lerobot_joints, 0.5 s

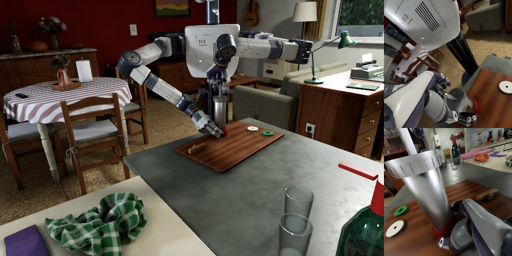R joints 81 25 -133 115 154 37 -9, 399 65 35, -18 72 -67, 97 24 0, 57, tips 14 10 124, 24 82 125, 6 82 125, -10 43 56, -22 41 51. L joints 85 33 -81 102 124 -93 -81, 397 72 237, 0 1 -100, 89 45 0, 62, tips 15 -8 125, 24 -85 126, 6 -85 125, -10 -40 66, -21 -39 59. Torso joints 716. Base. Camera 1546 171 519, -91 -19 -37, -19 98 -4
{"right_j1.pos": 81.2, "right_j2.pos": 25.4, "right_j3.pos": -133.0, "right_j4.pos": 114.8, "right_j5.pos": 154.5, "right_j6.pos": 36.8, "right_j7.pos": -8.9, "right_grip.pos": 59, "right_thumb_x.pos": 14.3, "right_thumb_y.pos": 10.5, "right_thumb_z.pos": 124.4, "right_index_x.pos": 23.6, "right_index_y.pos": 82.3, "right_index_z.pos": 125.1, "right_middle_x.pos": 6.2, "right_middle_y.pos": 81.8, "right_middle_z.pos": 125.3, "right_ring_x.pos": -9.7, "right_ring_y.pos": 42.7, "right_ring_z.pos": 55.8, "right_little_x.pos": -21.8, "right_little_y.pos": 41.4, "right_little_z.pos": 50.7, "left_j1.pos": 84.9, "left_j2.pos": 32.9, "left_j3.pos": -80.8, "left_j4.pos": 102.4, "left_j5.pos": 124.1, "left_j6.pos": -92.7, "left_j7.pos": -81.0, "left_grip.pos": 65, "left_thumb_x.pos": 15.2, "left_thumb_y.pos": -7.8, "left_thumb_z.pos": 124.5, "left_index_x.pos": 23.8, "left_index_y.pos": -84.7, "left_index_z.pos": 125.5, "left_middle_x.pos": 6.3, "left_middle_y.pos": -85.2, "left_middle_z.pos": 125.5, "left_ring_x.pos": -9.9, "left_ring_y.pos": -40.1, "left_ring_z.pos": 66.1, "left_little_x.pos": -21.2, "left_little_y.pos": -38.7, "left_little_z.pos": 59.1, "t1.pos": 716.0, "forward.pos": 0.0, "left.pos": 0.0, "turn_left.pos": 0.0}

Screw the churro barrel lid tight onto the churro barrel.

{"right_j1.pos": 80.5, "right_j2.pos": 25.5, "right_j3.pos": -132.9, "right_j4.pos": 114.4, "right_j5.pos": 153.7, "right_j6.pos": 36.8, "right_j7.pos": -8.8, "right_grip.pos": 44, "right_thumb_x.pos": 15.5, "right_thumb_y.pos": 54.2, "right_thumb_z.pos": 111.5, "right_index_x.pos": 21.5, "right_index_y.pos": 59.0, "right_index_z.pos": 120.3, "right_middle_x.pos": 6.2, "right_middle_y.pos": 61.5, "right_middle_z.pos": 119.9, "right_ring_x.pos": -9.9, "right_ring_y.pos": 42.5, "right_ring_z.pos": 55.9, "right_little_x.pos": -21.3, "right_little_y.pos": 41.0, "right_little_z.pos": 51.6, "left_j1.pos": 89.8, "left_j2.pos": 32.5, "left_j3.pos": -83.0, "left_j4.pos": 96.0, "left_j5.pos": 132.1, "left_j6.pos": -93.1, "left_j7.pos": -54.3, "left_grip.pos": 41, "left_thumb_x.pos": 15.3, "left_thumb_y.pos": -19.2, "left_thumb_z.pos": 124.5, "left_index_x.pos": 23.8, "left_index_y.pos": -72.3, "left_index_z.pos": 125.5, "left_middle_x.pos": 6.3, "left_middle_y.pos": -72.4, "left_middle_z.pos": 125.4, "left_ring_x.pos": -9.9, "left_ring_y.pos": -40.2, "left_ring_z.pos": 65.6, "left_little_x.pos": -20.8, "left_little_y.pos": -38.7, "left_little_z.pos": 59.3, "t1.pos": 718.8, "forward.pos": 0.0, "left.pos": 0.0, "turn_left.pos": 0.0}
